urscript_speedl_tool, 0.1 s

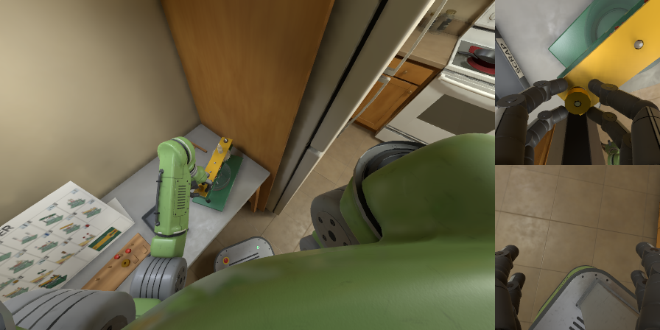R 313 1095 -168, 37 88 -29, -49 -8 -87, 126, tips 18 -74 147, 18 74 147, -18 74 147, -18 -74 147. L -192 624 250, 0 100 0, 89 0 46, 22, tips 18 19 147, 18 -19 147, -18 -19 147, -18 19 146. Base. Head -20 60. Camera 1661, 0 87 50, 100 0 0

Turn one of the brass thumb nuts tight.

speedl(in_tool([0.000, 0.000, 0.000, 0.00, 0.00, 0.00]), a=5) # right
rq_move(0) # right
set_thumb([0.000, 0.000, 0.000]) # right
set_index([0.000, 0.000, 0.000]) # right
set_middle([0.000, 0.000, 0.000]) # right
set_ring([0.000, 0.000, 0.000]) # right
speedl(in_tool([0.000, 0.000, 0.000, -0.01, 0.00, -2.06]), a=5) # left
rq_move(214) # left
set_thumb([0.000, 0.000, 0.000]) # left
set_index([0.000, 0.016, -0.002]) # left
set_middle([0.000, 0.000, 0.000]) # left
set_ring([0.000, 0.000, 0.000]) # left
set_base([0.000, 0.000, 0.00])
set_head([0.00, 0.00])
